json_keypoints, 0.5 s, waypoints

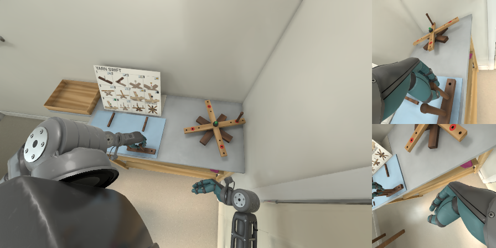R 252 79 172, -87 36 -33, 46 37 -80, 10, tips 15 34 125, 21 59 125, 4 59 125, -12 60 122. L 105 419 111, 0 0 -100, -100 -5 0, 7, tips 15 -36 124, 24 -59 125, 6 -56 125, -10 -40 64. Base. Head 61 62. Camera 192 56 879, 23 41 -88, 87 -49 0
{"right": {"points": [356.4, 35.8, 212.0, 244.9, 73.3, 184.0, 258.8, 84.5, 159.8], "thumb": [15.1, 34.4, 124.6], "index": [20.8, 59.4, 125.3], "middle": [4.0, 59.4, 125.2], "ring": [-12.5, 60.3, 121.9]}, "left": {"points": [104.8, 418.9, 231.2, 91.4, 418.0, 111.2, 118.3, 419.3, 111.2], "thumb": [15.3, -35.9, 124.0], "index": [23.8, -59.2, 125.0], "middle": [6.0, -56.4, 125.0], "ring": [-9.9, -40.2, 64.0]}, "base": [0.0, 0.0, 0.000], "head": [1.057, 1.081]}

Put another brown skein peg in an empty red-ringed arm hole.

{"right": {"thumb": [15.1, 34.1, 123.9], "index": [20.8, 59.6, 125.4], "middle": [4.0, 59.0, 124.8], "ring": [-12.5, 60.3, 122.0]}, "left": {"points": [105.2, 420.0, 258.4, 95.3, 419.2, 138.4, 115.2, 420.2, 138.4], "thumb": [16.4, -45.2, 121.7], "index": [22.9, -54.7, 123.3], "middle": [5.9, -53.0, 123.5], "ring": [-9.9, -40.3, 59.6]}, "head": [1.056, 1.081]}
